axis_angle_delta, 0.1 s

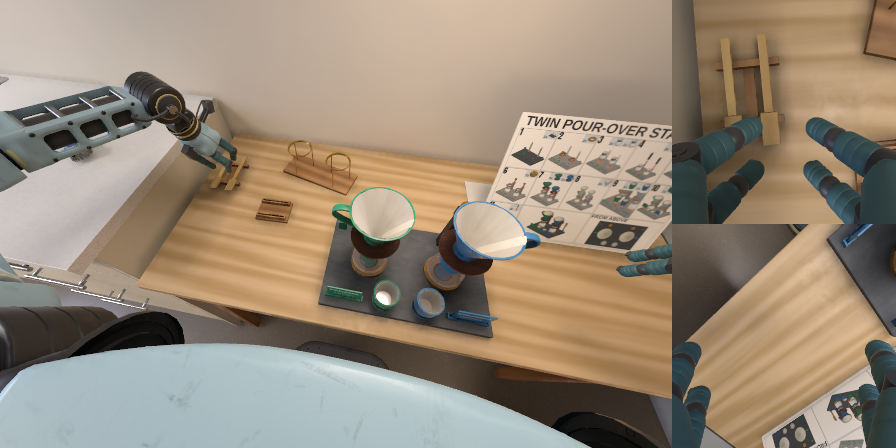R 301 -440 1021, 0 0 -100, 63 78 0, 112, tips 19 -66 131, 19 66 132, -19 66 132, -19 -66 131. L 531 412 902, 32 1 -95, -6 -100 -3, 30, tips 18 23 131, 19 -23 131, -19 -23 132, -19 23 131. Base. Head 12 57. Camera 120 14 1341, 53 11 -84, 20 -98 0

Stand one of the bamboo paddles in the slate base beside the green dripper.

right position: 0.0 0.0 0.0; gripper: 11.1; index: 0.0 -0.1 0.0; middle: 0.0 -0.1 0.0; ring: 0.0 0.0 0.0
left position: 1.3 2.1 -4.0; rotation: -0.27 -0.35 0.90 6.0; index: 0.0 0.0 0.0; middle: 0.0 0.0 0.0; ring: 0.0 0.0 0.0
base: 0.0 0.0 0.0
